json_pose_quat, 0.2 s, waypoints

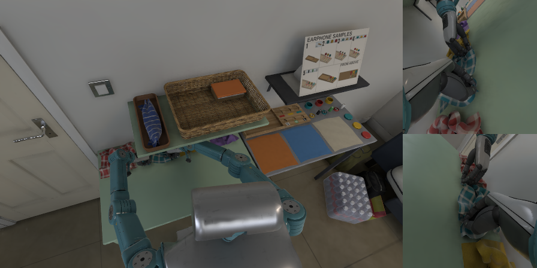R 640 43 14, 8 3 -100, 50 87 6, 0, tips 16 44 121, 21 53 123, 4 57 124. L 638 209 14, 6 -3 -100, -31 95 -5, 0, tips 16 -42 121, 21 -56 124, 4 -54 123. Base. Camera 43 136 1095, 53 -24 -81, -33 -94 6
{"right": {"position": [0.640, 0.043, 0.014], "rotation": [0.037, 0.258, 0.965, 0.024], "gripper": 0.000, "thumb": [0.016, 0.044, 0.121], "index": [0.021, 0.053, 0.123], "middle": [0.004, 0.057, 0.124]}, "left": {"position": [0.638, 0.209, 0.014], "rotation": [0.027, -0.158, 0.987, -0.019], "gripper": 0.000, "thumb": [0.016, -0.042, 0.121], "index": [0.021, -0.056, 0.124], "middle": [0.004, -0.054, 0.123]}, "base": [0.000, 0.000, 0.000]}

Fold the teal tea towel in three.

{"right": {"position": [0.640, 0.042, 0.011], "rotation": [0.036, 0.259, 0.965, 0.021], "thumb": [0.018, 0.060, 0.113], "index": [0.020, 0.042, 0.118], "middle": [0.004, 0.050, 0.121]}, "left": {"position": [0.638, 0.209, 0.011], "rotation": [0.026, -0.157, 0.987, -0.017], "thumb": [0.019, -0.061, 0.113], "index": [0.020, -0.040, 0.118], "middle": [0.004, -0.049, 0.121]}}
